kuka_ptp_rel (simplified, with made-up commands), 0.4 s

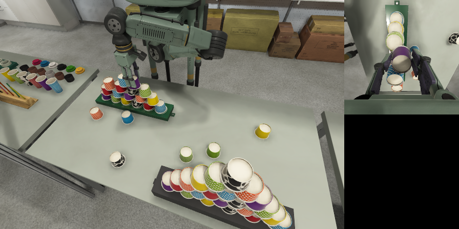R joints -69 110 51 127 -130 -105 19, 512 -15 1044, 2 0 -100, 100 0 2, 50. Torso joints 608. Base. Camera 995 373 1517, -57 -26 -78, -33 94 -7

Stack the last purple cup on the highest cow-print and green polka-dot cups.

PTP_REL {A1 -1.46, A2 -0.71, A3 -1.34, A4 2.44, A5 -1.04, A6 0.28, A7 -1.03}
GRIP(49.8)
